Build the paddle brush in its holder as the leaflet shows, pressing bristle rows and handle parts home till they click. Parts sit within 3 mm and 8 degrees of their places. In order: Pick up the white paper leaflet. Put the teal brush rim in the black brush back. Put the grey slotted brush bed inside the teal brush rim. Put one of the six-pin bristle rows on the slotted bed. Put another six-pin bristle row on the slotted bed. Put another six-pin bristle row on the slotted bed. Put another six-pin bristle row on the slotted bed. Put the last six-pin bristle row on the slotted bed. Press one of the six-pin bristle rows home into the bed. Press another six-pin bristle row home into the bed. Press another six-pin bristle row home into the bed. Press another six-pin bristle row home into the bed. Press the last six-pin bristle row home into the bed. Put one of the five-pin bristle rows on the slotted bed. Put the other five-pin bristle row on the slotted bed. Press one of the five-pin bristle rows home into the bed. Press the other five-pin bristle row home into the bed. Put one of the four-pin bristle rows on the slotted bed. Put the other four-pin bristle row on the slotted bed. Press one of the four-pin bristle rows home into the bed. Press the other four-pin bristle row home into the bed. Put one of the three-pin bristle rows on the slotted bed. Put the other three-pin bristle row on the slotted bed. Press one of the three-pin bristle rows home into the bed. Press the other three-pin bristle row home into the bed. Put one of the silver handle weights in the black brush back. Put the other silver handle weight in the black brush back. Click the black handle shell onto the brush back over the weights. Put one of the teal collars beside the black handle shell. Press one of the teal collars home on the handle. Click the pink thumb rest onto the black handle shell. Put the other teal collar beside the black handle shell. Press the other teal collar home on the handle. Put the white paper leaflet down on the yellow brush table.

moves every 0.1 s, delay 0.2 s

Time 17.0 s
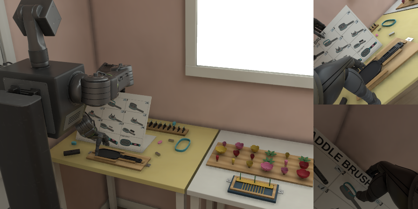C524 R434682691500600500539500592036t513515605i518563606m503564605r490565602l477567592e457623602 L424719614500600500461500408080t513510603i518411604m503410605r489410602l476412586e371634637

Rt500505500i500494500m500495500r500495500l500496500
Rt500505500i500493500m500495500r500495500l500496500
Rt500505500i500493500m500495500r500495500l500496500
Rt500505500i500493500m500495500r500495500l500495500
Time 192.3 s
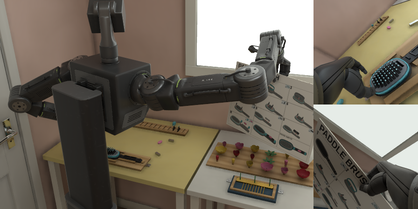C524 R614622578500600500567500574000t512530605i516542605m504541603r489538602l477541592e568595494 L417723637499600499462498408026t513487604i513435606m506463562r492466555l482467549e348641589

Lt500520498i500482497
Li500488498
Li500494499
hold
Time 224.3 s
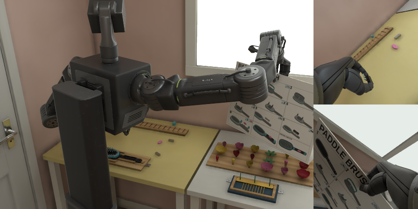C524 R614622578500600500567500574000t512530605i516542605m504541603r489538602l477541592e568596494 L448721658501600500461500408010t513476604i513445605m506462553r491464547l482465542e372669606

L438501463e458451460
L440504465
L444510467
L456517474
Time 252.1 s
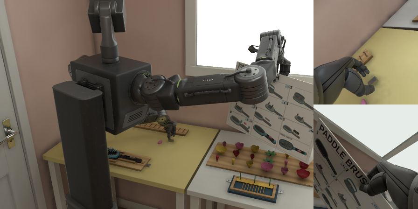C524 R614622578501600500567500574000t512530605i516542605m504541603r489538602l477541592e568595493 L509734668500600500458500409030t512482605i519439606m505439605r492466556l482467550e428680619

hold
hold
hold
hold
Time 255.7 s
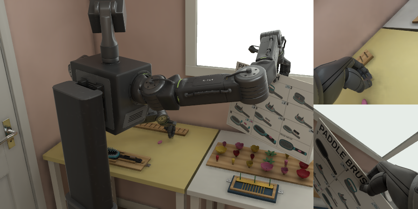C524 R614622578500600500567500574000t512530605i516542605m504541603r489538602l477541592e568595493 L509731668501600500458501409007t512470604i519451605m505450605r492466548l482467544e428681619

L449485459499499501500e448507482
L443494454500499501500e443504477
L441498453500498501500e441501473
L441500452e441496471
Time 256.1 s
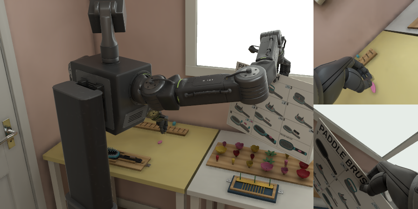C524 R614622578500600500567500574000t512530605i516542605m504541603r489538602l477541592e568596493 L497721657501600500458500409007t512470604i519451605m505450605r492466548l482466543e415682616

L441501452e441492468
L441500452499499500500e444490454
L441500452499498500500e447486440
L440500452e448479440
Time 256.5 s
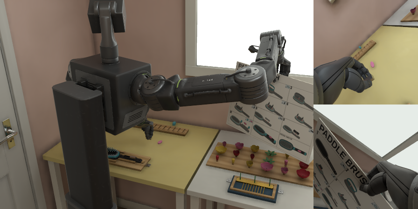C524 R614622578500600500567500574000t512530605i516542605m504541603r489538602l477541592e568596493 L478721642500600500460500408007t512470604i519451605m505450605r492466548l482466543e396682607

L444505456500498501500
L452514462
L465522472
L479527483
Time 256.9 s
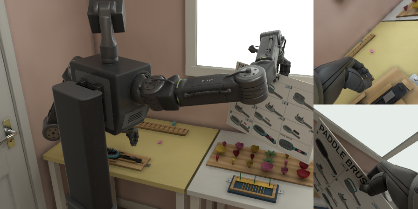C524 R614622577500600500567500574000t512530605i516542605m504541603r489538602l477541592e568596494 L460721627501600500462500408007t512470604i519451605m505450605r492466548l482466543e378676589

L489524492
hold
hold
hold
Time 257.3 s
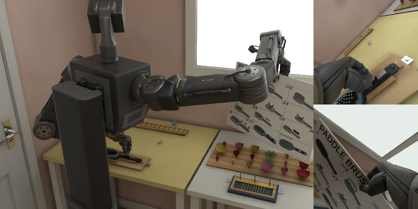C524 R614622578500600500567500574000t512530605i516542605m504541603r489538602l477541592e568596494 L453729621500600500462500408007t512470604i519451605m505450605r492466548l482466543e371671582

hold
L499500500
hold
hold
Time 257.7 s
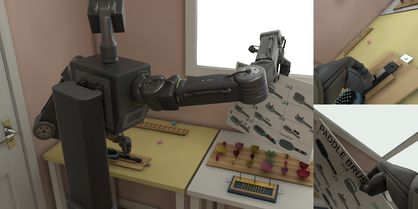C524 R614622578500600500567500574000t512530605i516542605m504541603r489538602l477541592e568596494 L453730621500600500462500407007t512470604i519451605m505450605r492466548l482466543e371671582

hold
hold
L498500500501499500500
L499502499503497499500
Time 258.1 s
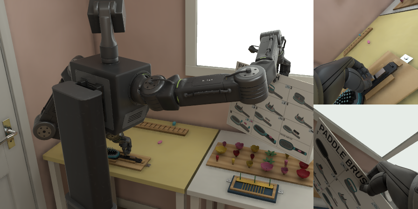C524 R614622578500600500567500574000t512530605i516542605m504541603r489538602l477541592e568596494 L453730621500600500462500407007t512470604i519451605m505450605r492466548l482466543e371671582

L499504499505496499500
L499505499
L499506499503498499500
L498507500
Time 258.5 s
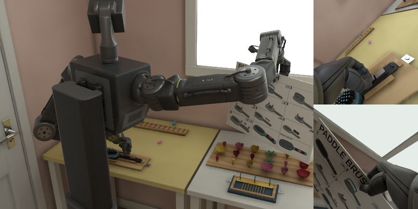C524 R614622578500600500567500574000t512530605i516542605m504541603r489538602l477541592e568596494 L453731621501600503465503406007t512470604i519451605m505450605r492466548l482466543e372671580

L498506500
L498504501
L499502500
hold
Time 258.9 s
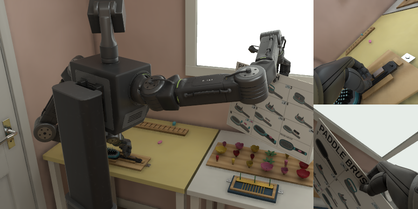C524 R614622578500600500567500574000t512530605i516542605m504541603r489538602l477541592e568596494 L453733621501600505466505406007t512470604i519451605m505450605r492466548l482466543e373671578

L499500500
hold
hold
hold
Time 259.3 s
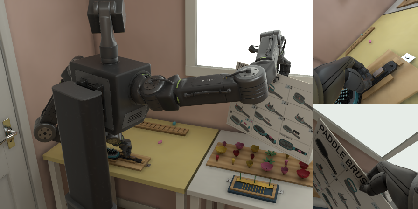C524 R614622578500600500567500574000t512530605i516542605m504541603r489538602l477541592e568596494 L453733621501600505466505406007t512470604i519451605m505450605r492466548l482466543e373671578

hold
hold
Lt502488496i499507498m500505498r500499500l500499500
Lt500497499i500502499m500502499r500499500l500499500
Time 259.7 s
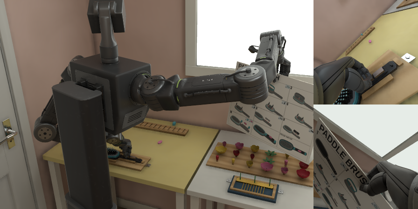C524 R614622578500600500567500574000t512530605i516542605m504541603r489538602l477541592e568596494 L453733621501600505466505406007t512470604i519451605m505450605r492466548l482466543e373672578

Lt500501500i500499500m500499500r500501500l500501500
Lt500501500i500499500m500498500r500501500l500501500
Lt500501500i500498500m500498500
Lt500502500i500497500m500498500
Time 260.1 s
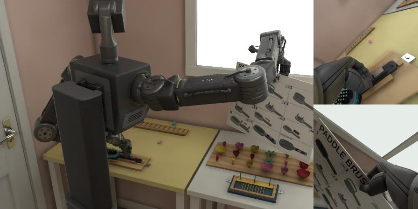C524 R614622578500600500567500574000t512530605i516542605m504541603r489538602l477541592e568596494 L453733621501600505466505406010t512472604i519450605m505449605r492466548l482466543e373672578

Lt500505500i500494500m500495500r500500501l500500501
Lt501506500i500495500m500496500r500500503l500500503
Lt501504500r500501503l501500502
Lm500499501r500500505l501501504
